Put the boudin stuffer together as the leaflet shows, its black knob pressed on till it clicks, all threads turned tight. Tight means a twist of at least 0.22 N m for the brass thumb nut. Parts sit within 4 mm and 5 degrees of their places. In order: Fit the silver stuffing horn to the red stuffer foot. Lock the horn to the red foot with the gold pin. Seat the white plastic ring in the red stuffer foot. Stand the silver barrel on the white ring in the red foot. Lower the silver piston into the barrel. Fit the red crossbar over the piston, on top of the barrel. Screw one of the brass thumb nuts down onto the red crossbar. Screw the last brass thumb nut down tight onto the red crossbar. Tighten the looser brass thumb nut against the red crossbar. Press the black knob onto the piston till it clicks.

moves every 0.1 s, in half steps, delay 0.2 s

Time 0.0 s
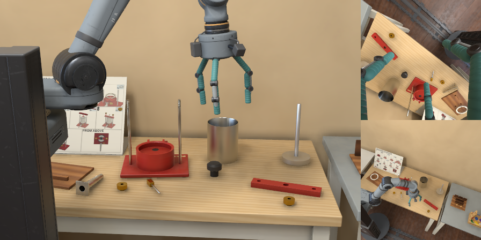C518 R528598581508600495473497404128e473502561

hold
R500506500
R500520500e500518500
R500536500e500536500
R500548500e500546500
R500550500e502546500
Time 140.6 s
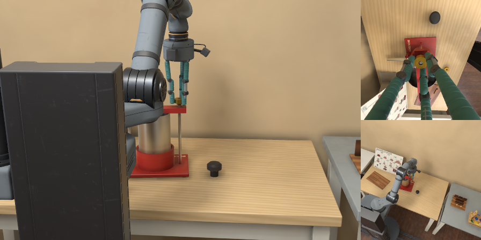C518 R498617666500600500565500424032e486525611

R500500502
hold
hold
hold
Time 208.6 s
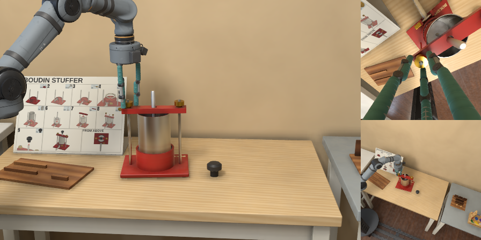C518 R455618666500600500595500530041e418534622

R500500500500392500500
R500500500500392500500
R500500500500394500500
R500500500500394500500e510506490
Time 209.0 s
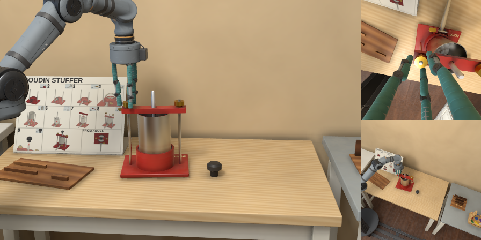C518 R455618666501600500535500594041e419534621

R500500500500392500500
R502500498500392502500
R500500500500392502500
R498500502500392500500
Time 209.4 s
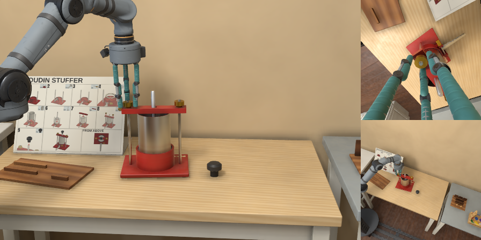C518 R456618666500600500457500591041e421535619

R498500500500392500500
R500500500500392500500
R500500500498392500500
R500500500498392500500
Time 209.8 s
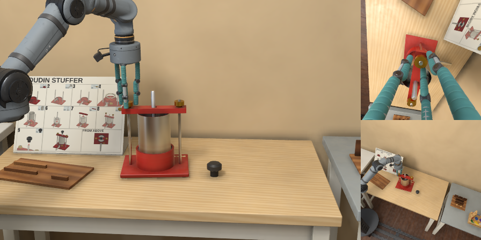C518 R455618666500600500409500541041e421536619

R500500500500392500500
R500500500500394500500
R500500500500394500500
R500500500500392500500
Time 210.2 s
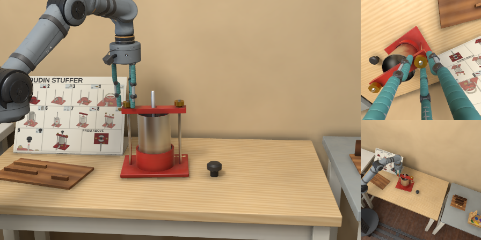C518 R455618666500600500411500455041e422537619

R500500500500392500500
R500500500500392500500
R500500500500392500500e503508495
R500500500500400498500
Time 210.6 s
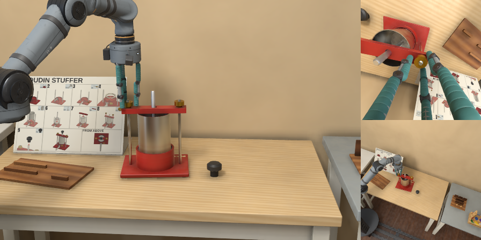C518 R455618666500600500471500404041e422537618

R502500500500436500500
R500500500500476500500
hold
hold
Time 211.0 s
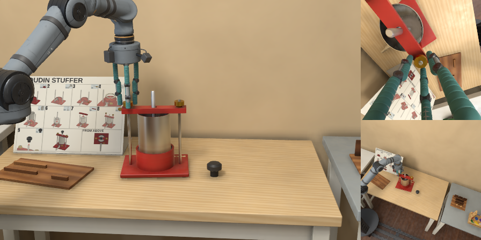C518 R456618666500600500519500402041e422538618

R502500500500518500483
R502500500500540500500
R500500500500570500500
R500500500500594500500
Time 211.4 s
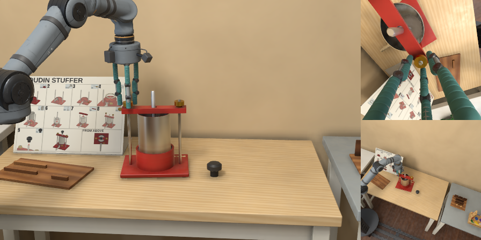C518 R456618666500600500510500401038e422538618

R500500500500606500500
R500500500500608500500
R500500500500608500500e502502500
R500500500500608500500
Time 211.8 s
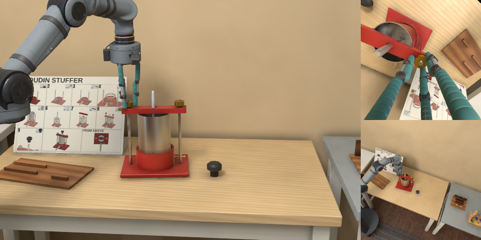C518 R455619666500600500436500423033e422537619

R500500500500608500500
R500500500500608500500
R500500500502608500500
R500500500502608500500
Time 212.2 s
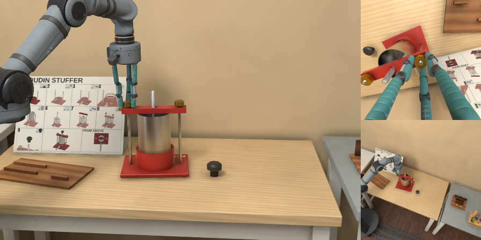C518 R455619666500600500402500482033e422537619

R500500500500608500500
R500498500500608500500
R500498500500608500500
R500498500500608500500
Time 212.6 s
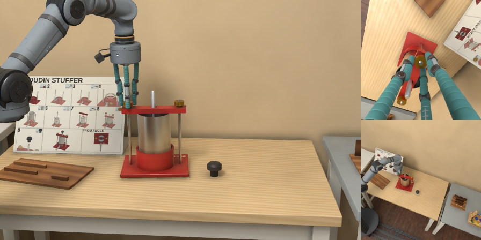C518 R455619666500600500419500558033e421536620

R500498500500608500500e500500498
R500498500502610500500
R500498500502610500500
R500498500500608500500
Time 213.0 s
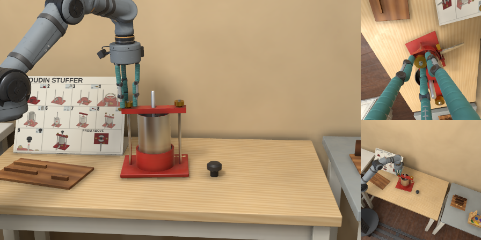C518 R456619666500600500485500599033e420535620

R500498500500608500500
R500500500500604500500
R500500500500482500500
hold
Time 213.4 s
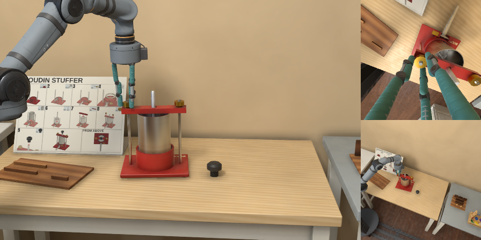C518 R456619666500600500560500580033e419535621

hold
hold
R500500500500500500490
R500500500500504500500
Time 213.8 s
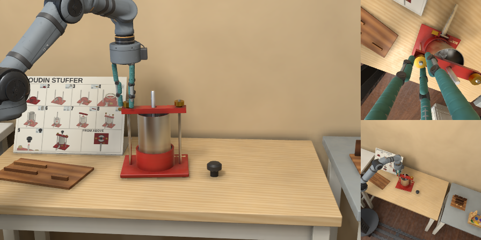C518 R456618666500600500545500589032e419535621

R500500500500522500500
R500500500500542500500
R500500500500552500500
R500500500500556500500
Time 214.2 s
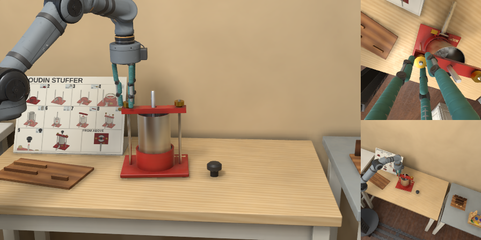C518 R456618666500600500558500581032e419535621

R500500500500558500500
R500500500500560500500
R500500500500562500500
R500500500500558500500
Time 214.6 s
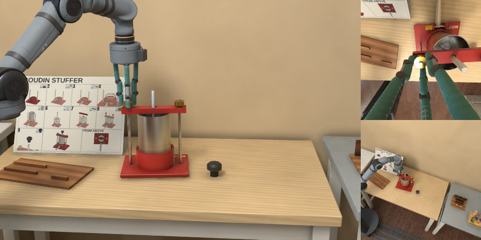C518 R456618666500600500584500555032e418534621

R500500500500540500500
R500500500500522500500
hold
hold
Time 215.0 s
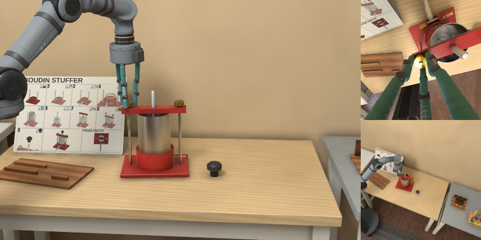C518 R456618666500600500595500530033e418534622

R500498500500516500500
R500498500500530500500
R500498500500536500500
R500498500500534500500
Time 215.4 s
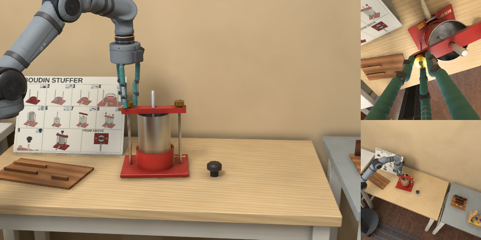C518 R456618666500600500598500519032e418534622

R500498500500522500500
hold
hold
hold
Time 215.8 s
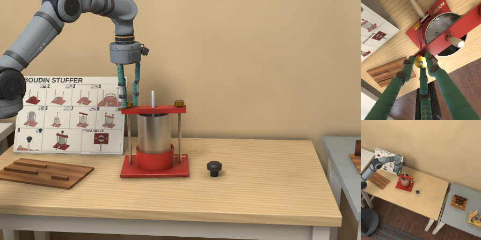C518 R456618666500600500600500504032e417534622

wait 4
R500496500500518500500
R500496500500532500500
R500496500500542500500
R500496498502542500500
R500498498502528500500
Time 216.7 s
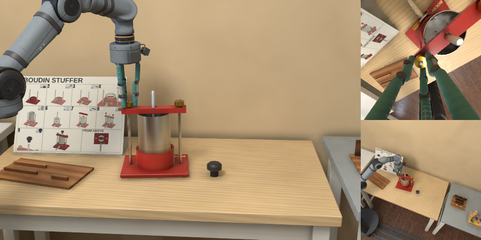C518 R455618667500600499600500493033e417535623

R500498500500512500500
hold
hold
R500498500500510500500
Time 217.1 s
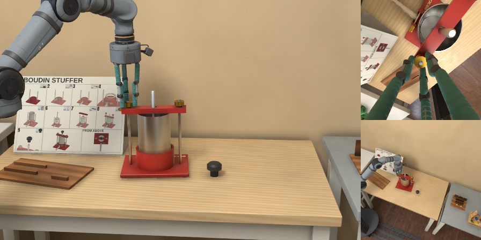C518 R455618666500600500597500476033e417534623

R500498500500522500500
R500498500500528500500
R500498500500528500500e503498495
R500498500500528500500
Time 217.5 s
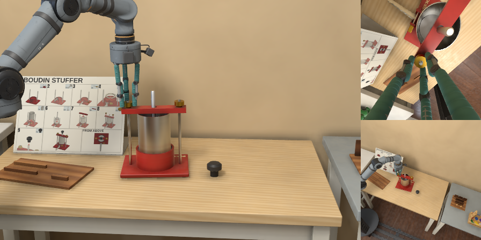C518 R456618666500600500594500467032e417534623

R500498500500528500500
R500498500500520500500
hold
hold
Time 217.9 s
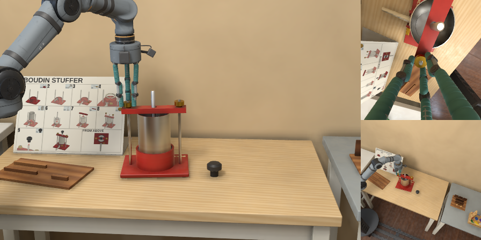C518 R455618666500600500586500449032e417534623

R500498500500502500515
hold
hold
hold
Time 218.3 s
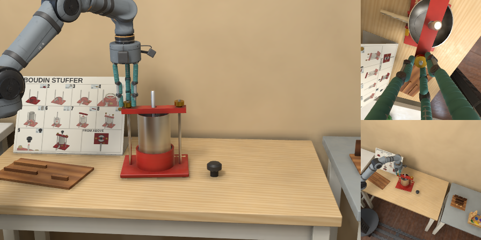C518 R455618666500600500586500449034e417534623

hold
hold
hold
hold
hold
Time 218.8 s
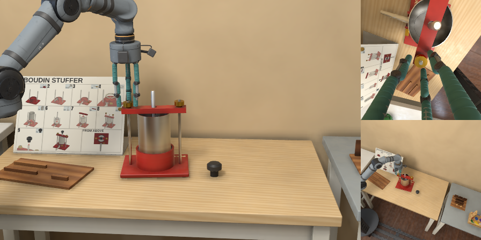C518 R456618666500600500586500448047e417534623

R500502500
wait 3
R500494500
R500486500
R500474500500498500500
